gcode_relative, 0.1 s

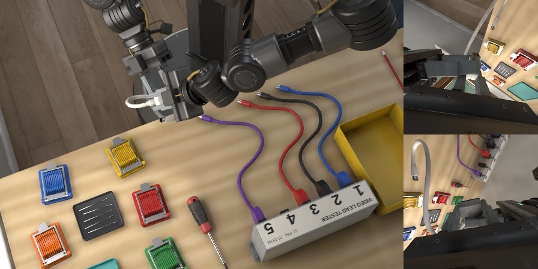R 465 180 274, 37 70 -61, -24 71 67, 46. L 490 174 282, 13 -68 -72, 58 65 -50, 19. Camera 974 600 1417, -37 -23 -90, -50 86 -2

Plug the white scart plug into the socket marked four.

T1 G91 G1 X-3.2 Y-5.9 Z5.1 A0.0 B0.0 C0.0 S64.0
T2 G91 G1 X0.0 Y0.0 Z0.0 A0.0 B0.0 C0.0 S0.0
